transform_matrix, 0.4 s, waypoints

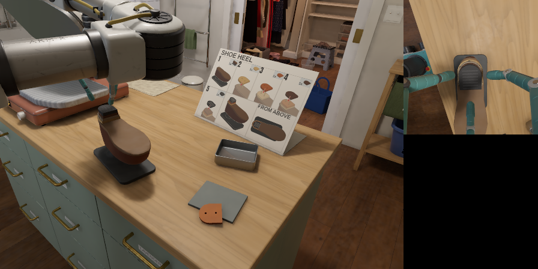R 501 4 198, 0 0 -100, 72 -69 0, 63, tips 0 -38 199, 33 19 199, -33 19 199. Base. Camera 44 -702 543, 69 51 -51, 61 -79 4
matrix: 0.691 0.723 -0.002 0.501 0.723 -0.691 -0.002 0.004 -0.003 0.000 -1.000 0.198; gripper: 0.063; thumb: 0.000 -0.038 0.199; index: 0.033 0.019 0.199; middle: -0.033 0.019 0.199
base: 0.000 0.000 0.000

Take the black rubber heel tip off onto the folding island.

matrix: 0.652 0.758 -0.003 0.499 0.758 -0.652 -0.001 0.006 -0.003 -0.001 -1.000 0.160; index: 0.032 0.019 0.199
